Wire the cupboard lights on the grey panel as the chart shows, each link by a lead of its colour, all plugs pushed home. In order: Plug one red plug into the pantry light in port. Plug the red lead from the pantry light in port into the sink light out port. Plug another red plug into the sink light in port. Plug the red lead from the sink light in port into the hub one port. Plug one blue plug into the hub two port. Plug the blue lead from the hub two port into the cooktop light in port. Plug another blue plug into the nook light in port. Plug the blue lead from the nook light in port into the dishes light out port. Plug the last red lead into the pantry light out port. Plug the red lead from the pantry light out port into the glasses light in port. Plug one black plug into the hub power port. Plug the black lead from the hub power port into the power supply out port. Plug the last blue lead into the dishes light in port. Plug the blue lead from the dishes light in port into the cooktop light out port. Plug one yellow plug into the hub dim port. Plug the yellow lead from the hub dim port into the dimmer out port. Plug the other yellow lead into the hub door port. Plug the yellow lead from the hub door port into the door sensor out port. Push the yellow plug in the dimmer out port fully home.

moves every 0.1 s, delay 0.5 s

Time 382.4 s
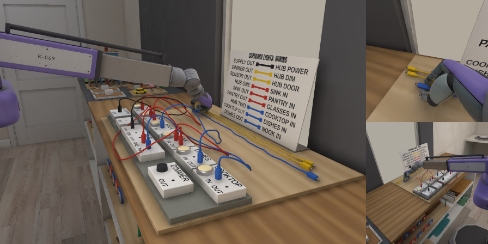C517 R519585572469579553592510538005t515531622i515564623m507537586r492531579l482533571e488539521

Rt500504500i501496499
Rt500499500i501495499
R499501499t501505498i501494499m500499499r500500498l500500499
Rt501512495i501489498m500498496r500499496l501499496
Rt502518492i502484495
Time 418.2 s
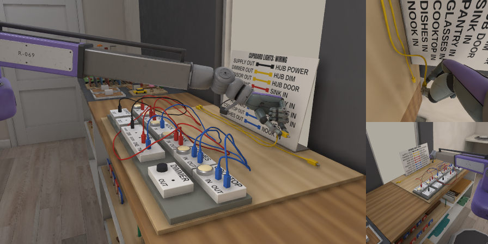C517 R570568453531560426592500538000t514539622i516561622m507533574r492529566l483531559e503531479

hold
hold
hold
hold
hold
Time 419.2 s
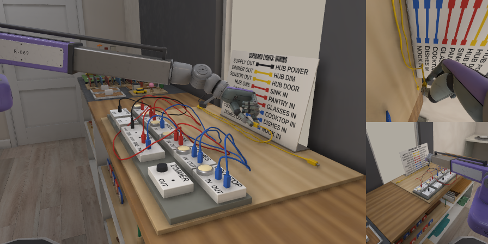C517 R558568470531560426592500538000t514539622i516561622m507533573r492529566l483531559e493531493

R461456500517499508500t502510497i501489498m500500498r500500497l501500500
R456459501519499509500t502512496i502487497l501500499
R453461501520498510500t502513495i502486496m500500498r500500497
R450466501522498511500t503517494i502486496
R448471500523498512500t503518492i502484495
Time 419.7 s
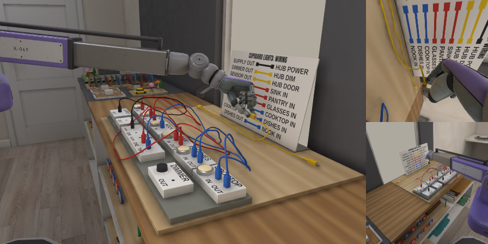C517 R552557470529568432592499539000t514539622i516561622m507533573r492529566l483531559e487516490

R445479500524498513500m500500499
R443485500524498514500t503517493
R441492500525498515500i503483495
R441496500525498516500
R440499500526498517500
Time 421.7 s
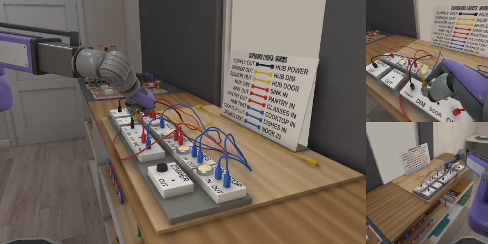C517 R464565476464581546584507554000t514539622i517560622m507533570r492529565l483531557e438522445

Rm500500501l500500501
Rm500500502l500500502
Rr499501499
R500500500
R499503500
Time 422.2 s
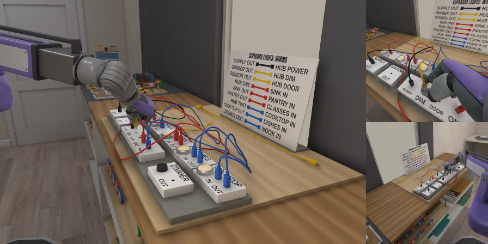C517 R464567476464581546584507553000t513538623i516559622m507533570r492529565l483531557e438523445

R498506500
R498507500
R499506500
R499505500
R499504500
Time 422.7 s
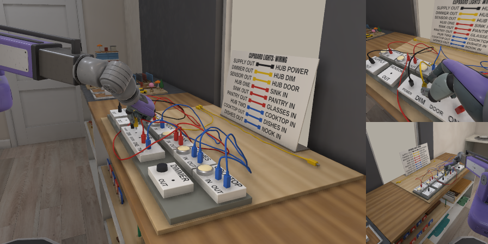C517 R464568476464581546584507553000t513538623i516560622m507533572r492530565l482531558e438523445

hold
R500501500t502512496i501491498r500500499l501500501
Rt503514495i502490497m500500499l501500500
Rt503516494i502488496r500500498
Rt503518493i502486496
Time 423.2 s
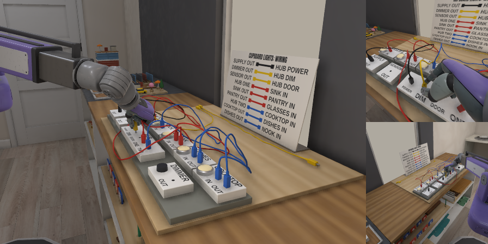C517 R464571476464581546584507553000t513538623i516560622m507533572r492530565l482531558e437526445

Rt503519492i502484495m500500499l501500500
R500501501t503522490i503480493
R500503501t504522490
R500503501496500496500r500500498
R499501502490499491500
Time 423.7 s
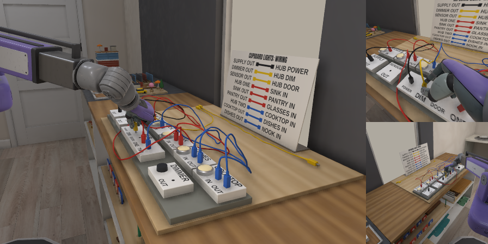C517 R464571476464581546584507553000t514539623i516560622m507533571r492529565l483531557e437526445

R498499503485499487500
R498499504483499485500
R498499504483499484500
R498500503484499485500
R499500502489500490500m500500499l501500500
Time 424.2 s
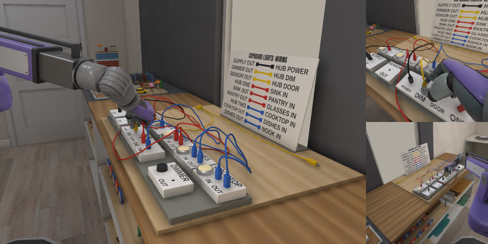C517 R464571476468586541584506553000t514539623i516560622m507533571r492529564l483531557e435525447

R500500501494500495500t502521491i503481494
R501501500498500498500t502522490i503480493
hold
hold
R501502499t503523489i504479492
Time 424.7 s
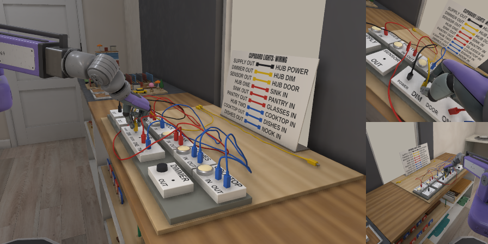C517 R464571477489598516584501554000t515539623i516560622m507533571r492529564l483531557e424519459

R501503498t503524489i504478492
R500504499
R500505500t502524489
R500507500
R500508500
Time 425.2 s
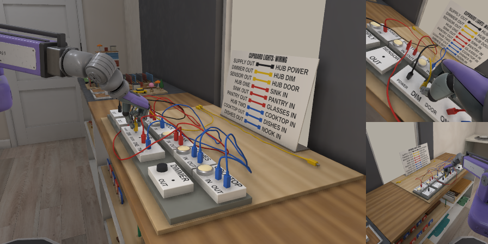C517 R464571477491598515584500554000t516539623i516560622m507533570r492529564l483530556e424519459

R500508500
R500509500
R501507500
R500507500
R500507500
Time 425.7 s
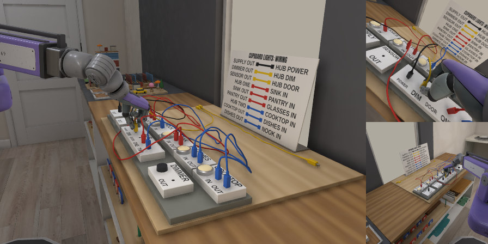C517 R464572476491598515584500554000t516539622i518560622m507533570r492529564l483530556e424520459

hold
hold
R500505500t501512496i500488497r500500499
R500503500t500501500i500501500r500499500l499500500
R500502500t500499500r499500500l499500500
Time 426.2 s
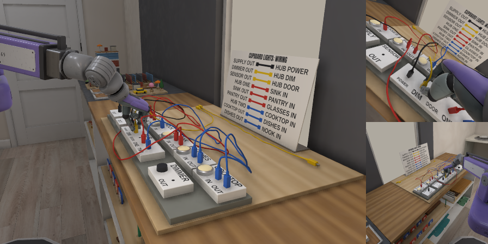C517 R464573476491598515584500554000t516540622i518561622m507533570r492529564l483530556e424521459

R500500500r500501500l501500500
Rt500500499i501500500r500501500l501500500
R500498501t500499499i500501500
Rt500495499i499505500m500500501l500500501
Rt500488499i498508500m500501508r499500507l500501505
Rt500490500i498506500m500502509r499501506l500499507
Rt500495500i499502500m500502509r499500505l500501507
Ri499499500m499503505r500501503
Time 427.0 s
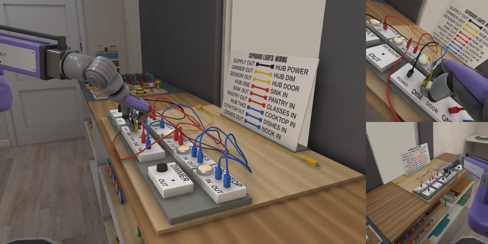C517 R464574476491598515584500554000t515537622i518563623m507533570r493530564l483530556e424521459

Ri499498500m499501503r500501503l500501503
R500500500m500501503r500501503l500501502
Rr500501503l500501502
Rm500501502r500501503l500501502
Rm500500504r500500504l500501505
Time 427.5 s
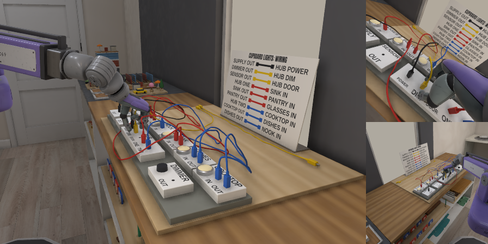C517 R464573476491598515584500554010t515527622i516570623m507535580r492530571l482531563e424521459

hold
hold
R500493499
R501484498
R502469497
R502458497
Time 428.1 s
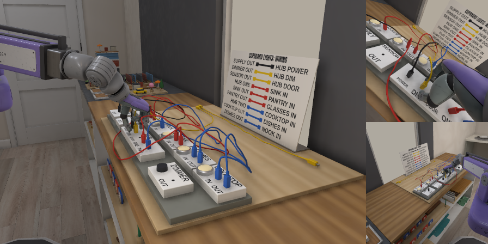C517 R464573476491598515584500554009t515527622i515568623m507536586r492531577l482532569e424521459

R501454498
R500458499
R500472500
R500485500
R500494501
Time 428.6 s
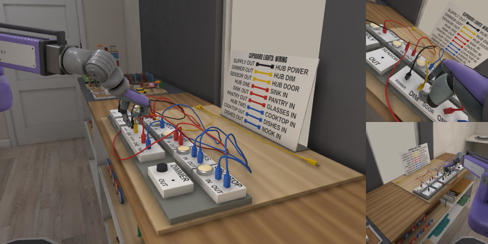C517 R465565475491599514584500554009t515527622i515568623m507536587r492531578l482533570e424512458

hold
hold
hold
B502504500
B508515500
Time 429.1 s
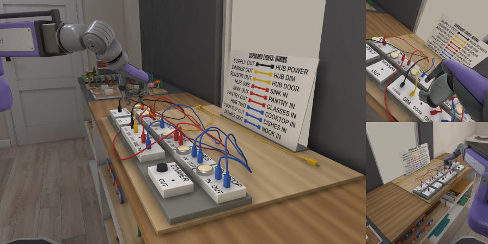C517 R465550475491599514584500554009t515527622i515568623m507536587r492531578l482533570e424502458

B514528500
B518534500
B516530500
B509517500
hold
hold
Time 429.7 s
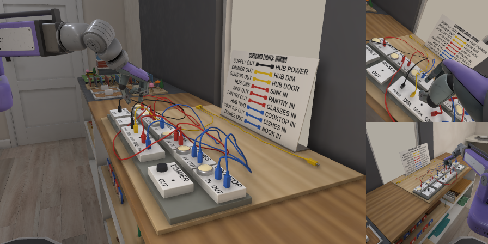C517 R465550479491598515584500554009t515527622i515568623m507536587r492531578l482533570e424502465

hold
hold
hold
hold
hold
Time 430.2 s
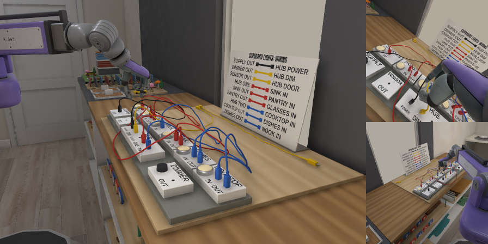C517 R463550490491599515584500554009t515527622i515568623m507536587r492531578l482533570e423502473

R502495503501500501500i500499500
R505492508502501502500t500505499i501494499m500500498r500500498l501500499
R514492521504502504500t499500500i500499500m499500500r500500499l500500501
R523495533507503507500i500501500l500500501
R530497543509504508500t500498501m500500501
R533499548510505509500
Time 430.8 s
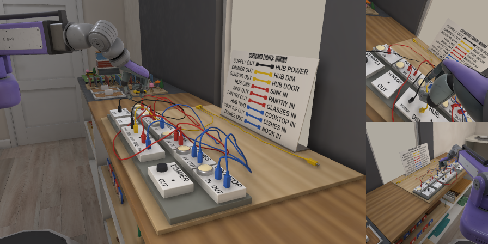C517 R464550491491598515584500554009t515527622i515568623m507536587r492531578l482533570e423502474

R533500550510504508500
R534500550510504508500
R533500549510504507500
R533500550509504507500
R533501550508503506500
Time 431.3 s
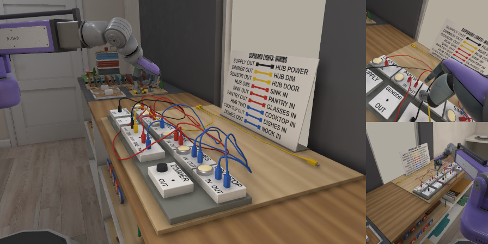C517 R473547505481595525587504550009t515528622i515567623m506536587r492531578l482532570e438501483

R533503550508503505500
R533508550507503504500
R532514549506502504500
R531520548504502502500
R530524546503501501500
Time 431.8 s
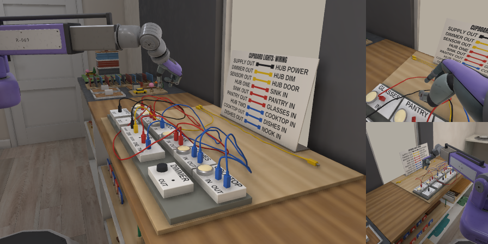C517 R490547531470586541589509545009t515528622i515567623m506536587r492531578l482532570e459504498

R528528544
R528531542
R525535539
R522538536
R517538528
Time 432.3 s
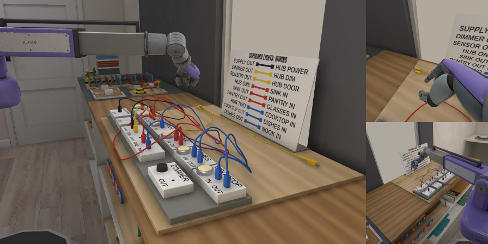C517 R507554556466580549589511544009t515528622i515567623m506536587r492531578l482532570e477513516

R511533518500501499500
R505522508
R501512502
R500504499
hold
